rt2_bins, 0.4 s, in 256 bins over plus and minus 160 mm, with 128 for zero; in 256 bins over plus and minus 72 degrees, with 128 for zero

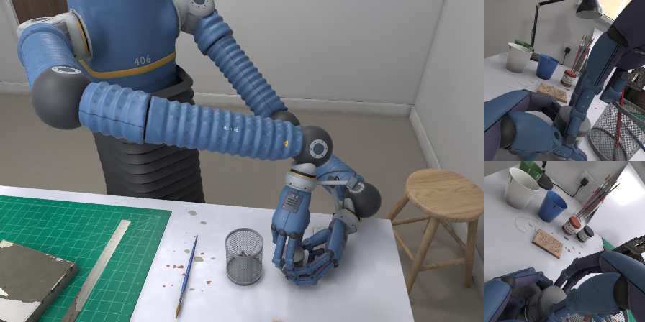R 897 -50 63, 0 2 -100, 40 -91 -2, 49, tips 15 8 144, 24 72 142, 6 71 142, -9 36 58. L 883 -49 24, -47 -80 -37, -86 50 -1, 43, tips 13 -20 147, 24 -76 143, 6 -80 144, -10 -36 58. Camera 1272 -468 735, -63 48 -61, 61 79 -1

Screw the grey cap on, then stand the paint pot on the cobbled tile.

0 128 128 128 128 128 128 181 127 121 127 128 131 128 128 131 129 128 128 128 128 128 128 128 128 128 195 128 128 128 128 128 128 128 128 128 128 128 128
